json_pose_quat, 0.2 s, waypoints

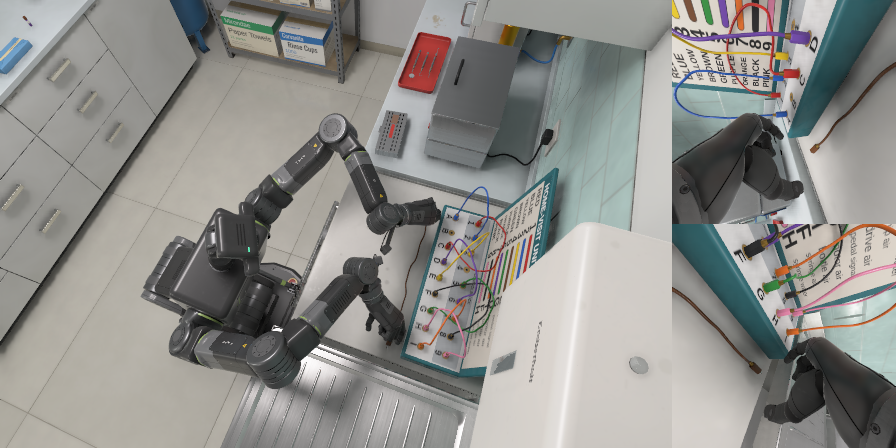R 571 -9 73, -2 -54 -84, 100 -8 3, 49, tips 16 3 124, 15 90 125, 7 44 74, -10 40 66, -21 39 60. L 568 395 93, -6 71 -70, -99 -12 -4, 48, tips 15 -3 124, 15 -90 125, 7 -43 74, -10 -40 66, -21 -39 59. Base. Camera 594 -217 1222, -21 38 -90, 93 36 -7
{"right": {"position": [0.571, -0.009, 0.073], "rotation": [0.202, 0.709, 0.647, -0.196], "gripper": 0.049, "thumb": [0.016, 0.003, 0.124], "index": [0.015, 0.090, 0.125], "middle": [0.007, 0.044, 0.074], "ring": [-0.010, 0.040, 0.066], "little": [-0.021, 0.039, 0.060]}, "left": {"position": [0.568, 0.395, 0.093], "rotation": [0.270, -0.696, 0.604, 0.279], "gripper": 0.048, "thumb": [0.015, -0.003, 0.124], "index": [0.015, -0.090, 0.125], "middle": [0.007, -0.043, 0.074], "ring": [-0.010, -0.040, 0.066], "little": [-0.021, -0.039, 0.059]}, "base": [0.000, 0.000, 0.000]}

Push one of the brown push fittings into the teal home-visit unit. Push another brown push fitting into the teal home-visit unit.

{"right": {"position": [0.570, -0.003, 0.062], "rotation": [0.247, 0.674, 0.649, -0.252], "thumb": [0.016, 0.004, 0.124], "middle": [0.007, 0.043, 0.073]}, "left": {"position": [0.567, 0.420, 0.071], "rotation": [0.291, -0.655, 0.624, 0.313], "thumb": [0.016, -0.004, 0.124], "middle": [0.006, -0.044, 0.075]}}
